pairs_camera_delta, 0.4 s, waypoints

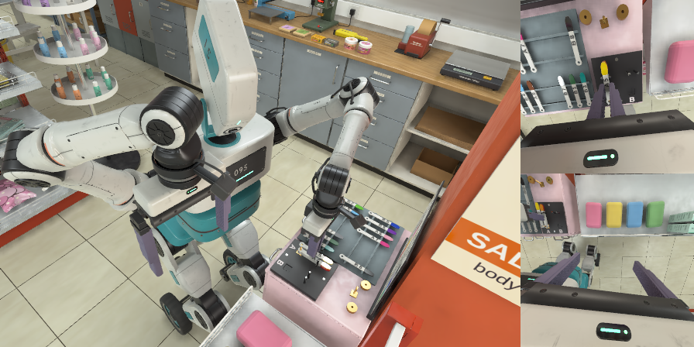R -122 123 568, -6 74 67, -72 43 -54, 128. L 146 207 877, -6 74 67, -60 51 -61, 10. Base. Camera 785, 6 -74 -67

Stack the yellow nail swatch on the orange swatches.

L: position x=-1 y=+13 z=+12 rotation rx=-0.1 ry=+0.0 rz=+0.0 grip=-10 | base forward=+0 left=+0 turn_left=+0.0
